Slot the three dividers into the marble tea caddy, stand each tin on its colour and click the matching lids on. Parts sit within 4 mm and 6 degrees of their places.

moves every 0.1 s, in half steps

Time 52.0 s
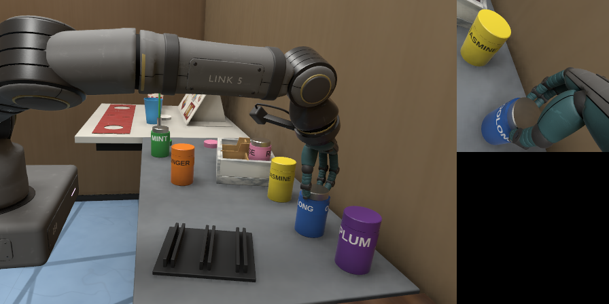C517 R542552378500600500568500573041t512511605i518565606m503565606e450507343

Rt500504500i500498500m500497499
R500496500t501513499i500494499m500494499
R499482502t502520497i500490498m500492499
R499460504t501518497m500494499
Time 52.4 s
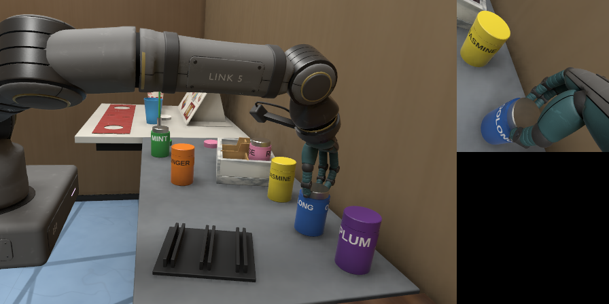C517 R542551379500600500568500573038t513513605i518563606m503564605e450506343

R497432516500498500500
R493412531500496500500m500494498
R486406552500494500500
R481412571e501466530
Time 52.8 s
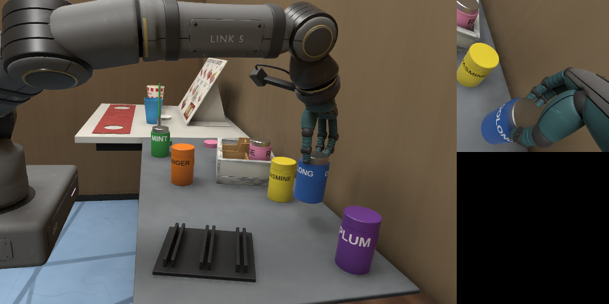C517 R541537385500600500567500575038t513513605i518563606m503564605e450501347

R477426589499494502500
R474438601
R471448610500494500500
R470458614502494501500
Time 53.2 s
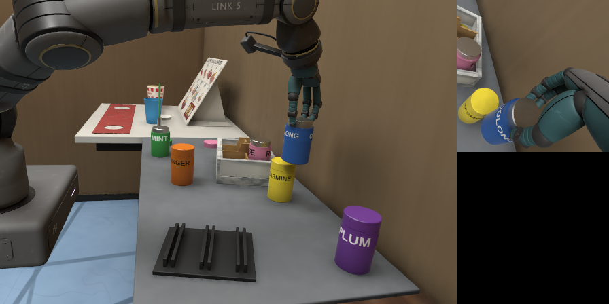C517 R536526402499600499564501577038t513513605i518563606m503564605e450495353

R469466616502494501500
R469472618502494501500
R468478620500494500500
R468482620500494500500e511490553
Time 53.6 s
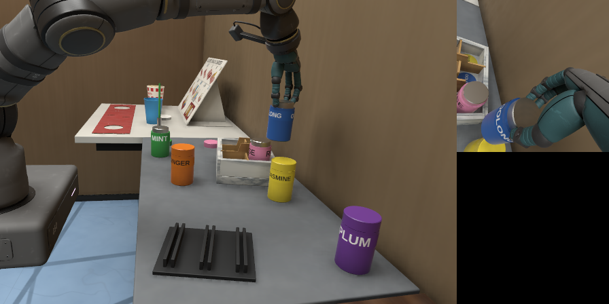C517 R530521423499600500561501579038t513513605i518563606m503564605e450491362

R470484620500494500500e510496557
R469488618500494500500e511500560
R470498614
R473508603501496498500
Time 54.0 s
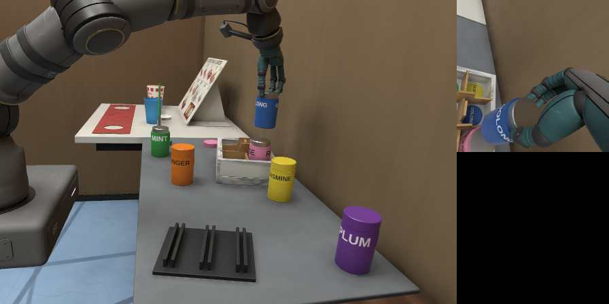C517 R525520444499600499559501581038t513513605i518563606m503564605e452490372

R479522575
R489528545
R494524519
hold
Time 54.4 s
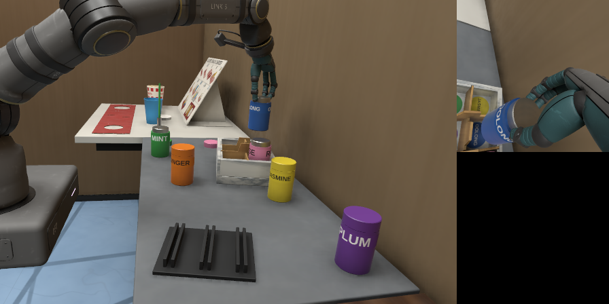C517 R523524452500600499558501581038t513513605i518563606m503564605e453491377

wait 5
R501498498
hold
hold
R499516498
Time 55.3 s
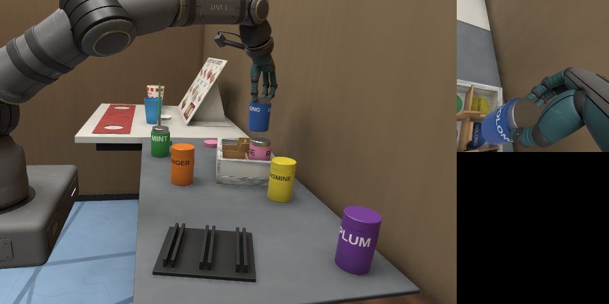C517 R523524452500600500558500581038t513513605i518563606m503564605e453491377

R499538498
R501570498
R501590498
R501594498e512522481
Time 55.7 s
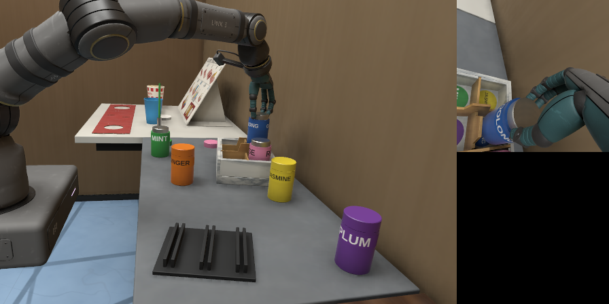C517 R523537452500600499558501581038t513513605i518563606m503564605e454492374

R499584498t501512498i499493499m501495499e513522485
R498560499t500504500i500498500m500498500e510518488
R500540500t500499500i500501500m500501500
Rt500499500i500501500m500501500
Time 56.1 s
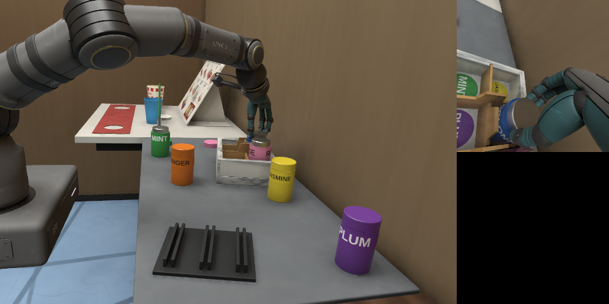C517 R523547452500600500558500581041t512511605i518565606m503565605e456496372

Rt500499500i500502500m500502500
Rt500498500i500502500m500503500
Rt500495500i500506500m500506500
Rt500496500
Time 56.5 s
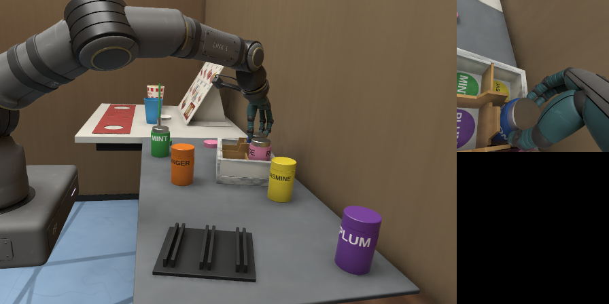C517 R523547452500600500558500581049t512508605i518569606m503569605e456496372

Rt500498500
R501496498t500498500i500503500m500503500
R499480498500498500500t500494500i500507500m500507500
R495458496500496500500
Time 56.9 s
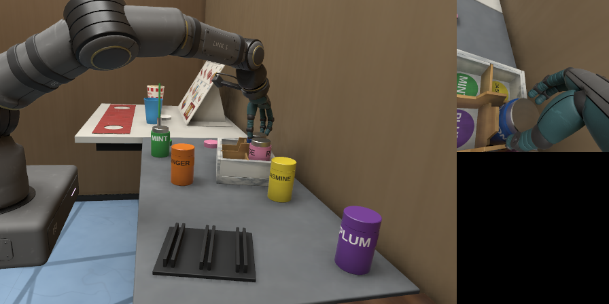C517 R523546452500600500558500582059t512504605i518575606m503575605e456496372

R479436487500486500500
R458428473500476500500
R430438456500464500500
R407458443500458500500e463482414
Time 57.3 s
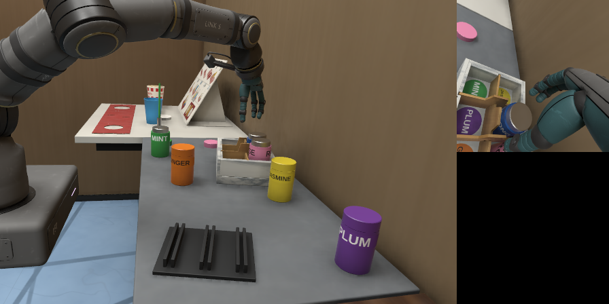C517 R515535447500600500545500589064t512501605i518578606m503578605e452492367

R391482434500454500500e457492401
R386498428499454502500e455504399
R384510427499454502500e454514403
R387520430499454502500
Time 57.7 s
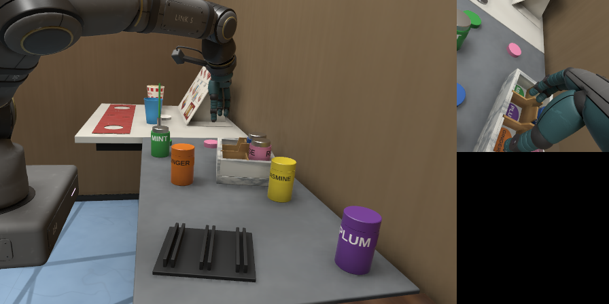C517 R495534435501600500519500598064t512501605i518578606m503578605e445491350

R392534434499456502500
R405546442499460502500
R431552458499472502500
R461550476499484502500
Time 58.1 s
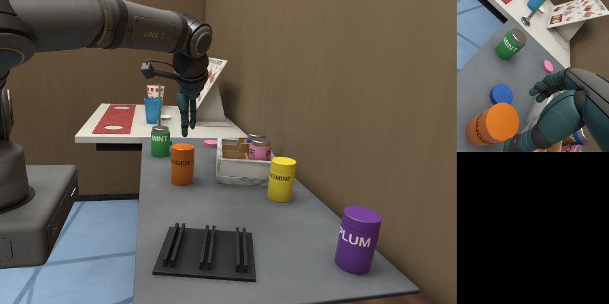C517 R480542426501600500498500600064t512501605i518578606m503578605e438496337

R486536490
R497518497
hold
hold
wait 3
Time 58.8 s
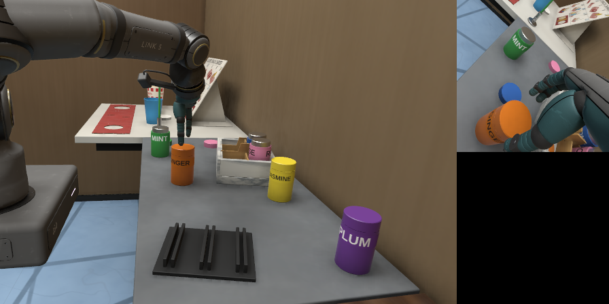C517 R479545425501600499496501600064t512501605i518578606m503578605e437498335

R502500501
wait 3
R500512500502500501500
R500524500
R500532500501500502500
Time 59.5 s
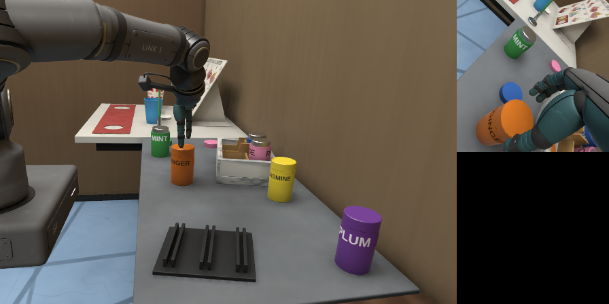C517 R479547425500600500496500600064t512501605i518578606m503578605e438499335

R500532500t500501500i500499500m500497500
R500528500t500503500i500497500m500495500
R500520500m500495500
R500512500t500503500i500497500m500495500
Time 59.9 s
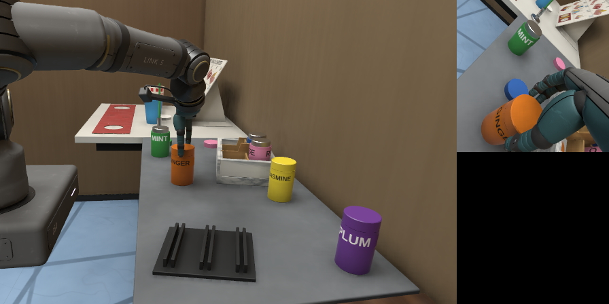C517 R479552425499600500496500600059t512503605i518575606m503573605e438500335

Rt500503500i500497500m500495500
Rt500503500i500497500m500495500
Rt500503500i500496500m500495500
Rt500503500m500495500
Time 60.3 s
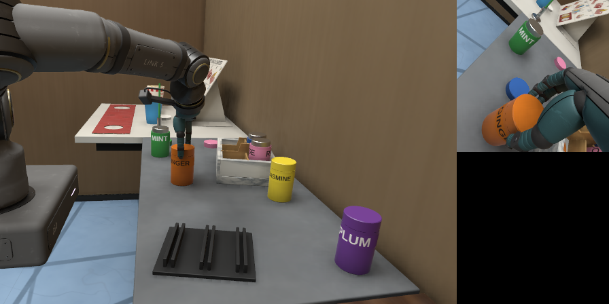C517 R479553425499600500496500600051t513506605i518572606m503568605e439500335

Rt500503500i500496500m500495500
Rt500499500i500496500m500500499
R502496501i500496500m500501500
R502482501i500495500
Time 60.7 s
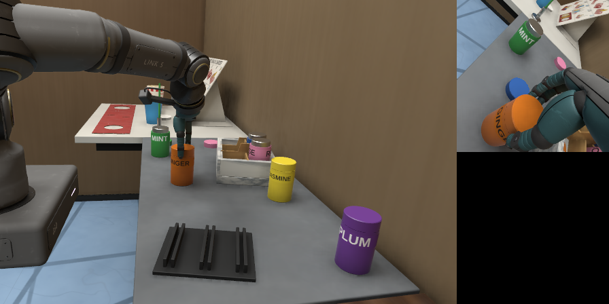C517 R479553425499600500496500600049t513505605i518567606m503567605e439500335

R508462502t500499500i500495500
R521438506t500503500i500498500m500499500
R540420514t501512500i500495499m500496499e521488527
R562410523t501519498i499491498m500494498e537490545
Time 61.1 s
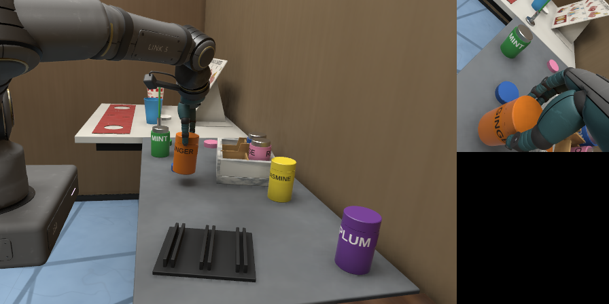C517 R482544426499600500496500600047t513506605i518565606m503566605e440498337

R577412528t501520498i499488498m500494499
R588420533t501520497i499486497m500493498
R592428534i500485497m501492499
R588440533
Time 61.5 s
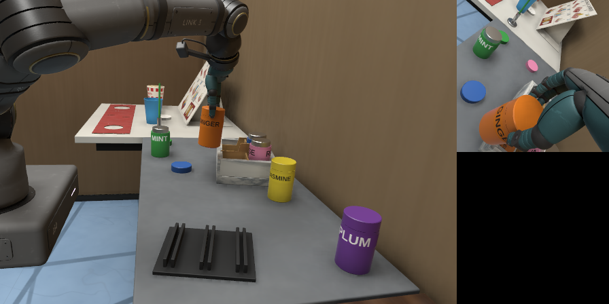C517 R496529432499600500496500600045t513508605i518565605m503565605e448497349

R579454528
R559478520
R538500513
R519508506
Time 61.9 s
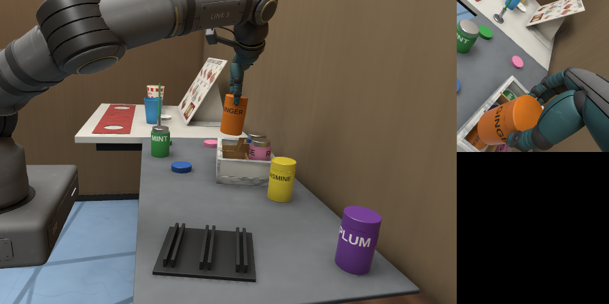C517 R508524436499600500496500600044t513507604i519564605m504564605e454497361

hold
R502502499
hold
hold
R498502501503500490500
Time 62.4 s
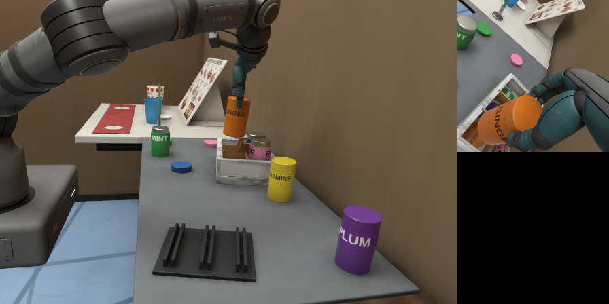C517 R509525436499600500496500600044t513507604i519564605m504564605e455498361

R494506505503500482500
R495520503
R498538501502500492500
R500566500e504526478
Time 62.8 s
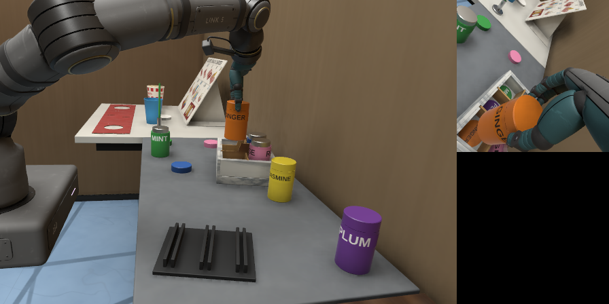C517 R508528437507600502496499600044t513507604i519564605m504564605e453497357

R500586500e507534477
R498590499e510536480
R500580500t501516499i499490499m500495499
R500558500t500505500i500497500m500498500
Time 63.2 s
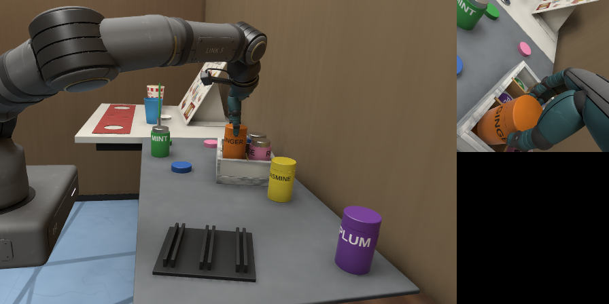C517 R508543437507600502496498600045t513507604i519564606m504564605e454503354

R500536500t500499500i500501500m500501500
R500518500t500499500m500501500
Rt500499500i500502500m500502500
Rt500498500i500502500m500503500
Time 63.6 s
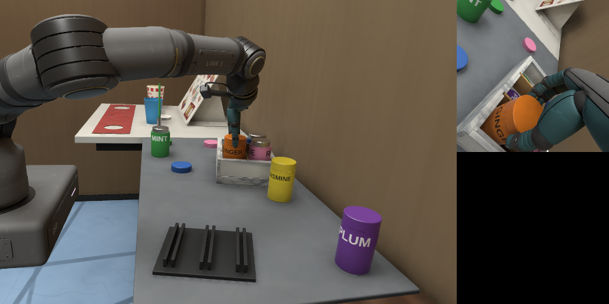C517 R508548437507600502496498600049t513505604i519566606m503566606e455505353

Rt500495500i500507500m500507500
Rt500496500i500508500m500507500
Rt500499500i499506500
R501496498t500499500i499505500m500505500
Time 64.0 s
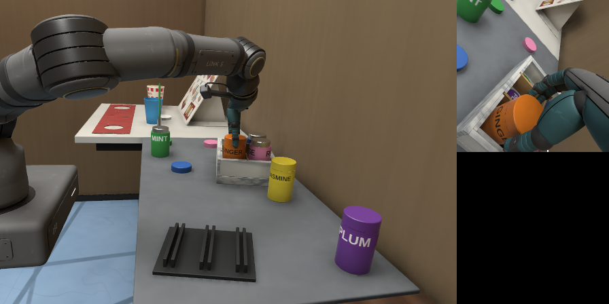C517 R508548437507600502496498600060t513501605i518574606m503573606e455505353

R501480498500502500500i499504500m500504500
R503462497500504500500
R515444486500516500500
R527440473499528502500t500501500
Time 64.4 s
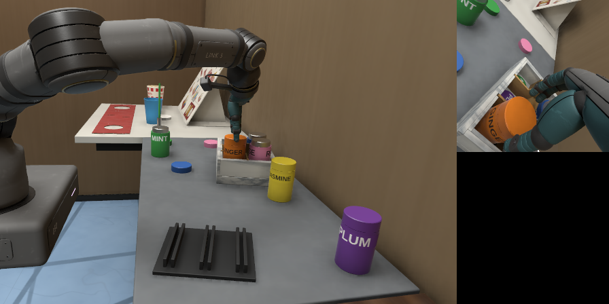C517 R509543436507600502499498600064t513500605i518578606m503577606e454502354

R545448455501538504500
R557464444500542506500
R563480437500544506500
R565492436501544504500e495496494
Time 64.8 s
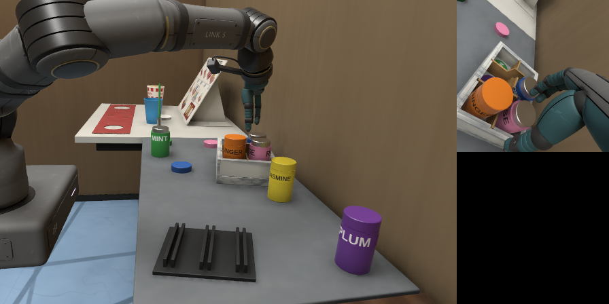C517 R518536428504600500523499597064t513501604i518578606m503577606e451498353

R565502436501544504500e498502493
R565510436501544504500
R562524439499542504500
R555536448499538504500
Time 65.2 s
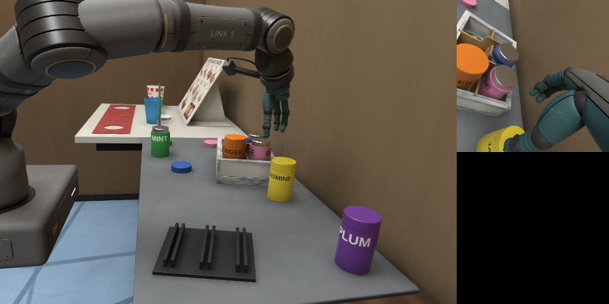C517 R529537417501600500548499588064t513501604i518578606m503577606e451498353

R538544463499526502500
R521546479500514500500
R507532492
R501516498
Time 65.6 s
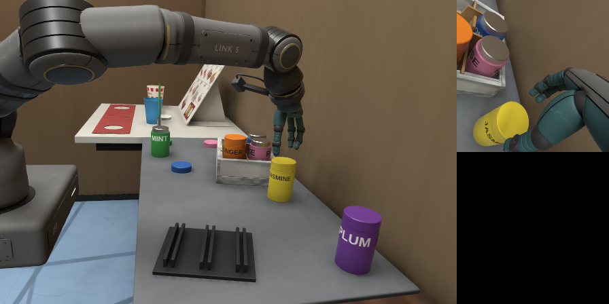C517 R534545412500600500558500581064t513501604i518578606m503577606e452500352

hold
hold
hold
R500510500
R500522500499500502500
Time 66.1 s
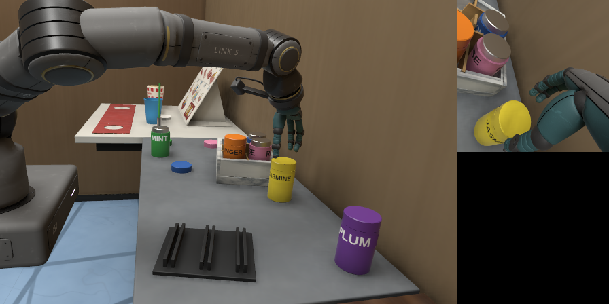C517 R534545412501600500558500581064t513501604i518578606m503577606e452500352

R500534500
R500534500t500503500m500497500
R500528500t500505500i500497500m500495500
R500522500t500505500
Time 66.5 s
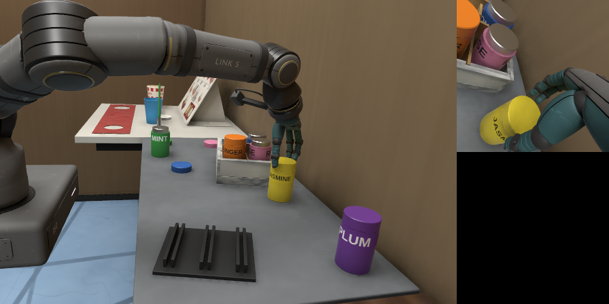C517 R534551412500600500558501581060t513503604i518577606m503575606e452502351

Rt500505500m500495500
Rt500505500i500497500m500495500
Rt500504500m500495500
Rt500504500i500497500m500494500
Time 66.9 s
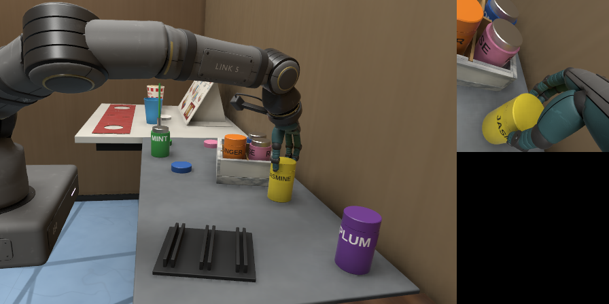C517 R534553412500600500558501581050t513508605i517573606m503569606e453502351

Rt500499500i500497500m500500499
hold
Ri500497500
R500496500i500497500
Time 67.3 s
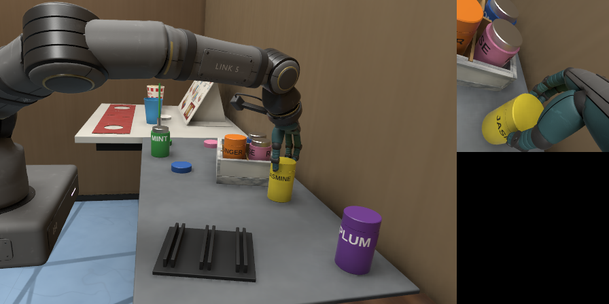C517 R534553412500600500558501581049t513507605i517570606m503569605e453502351

R500482500i500496499
R500462500i500496499
R498430506i500495500e495484509
R497406511i500495500
